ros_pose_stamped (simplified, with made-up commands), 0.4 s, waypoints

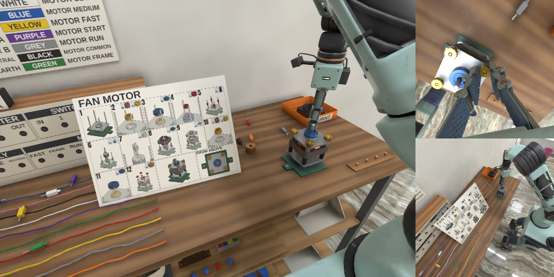R 441 -223 131, 1 0 -100, 71 -70 0, 18. Base. Camera 16 244 489, 77 -24 -59, -33 -94 -6
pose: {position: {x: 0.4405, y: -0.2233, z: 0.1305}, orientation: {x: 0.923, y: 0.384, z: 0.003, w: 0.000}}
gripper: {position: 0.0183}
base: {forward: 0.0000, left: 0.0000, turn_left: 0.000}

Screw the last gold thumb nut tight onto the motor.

pose: {position: {x: 0.4397, y: -0.2239, z: 0.1305}, orientation: {x: 0.998, y: -0.068, z: 0.002, w: 0.001}}
gripper: {position: 0.0089}
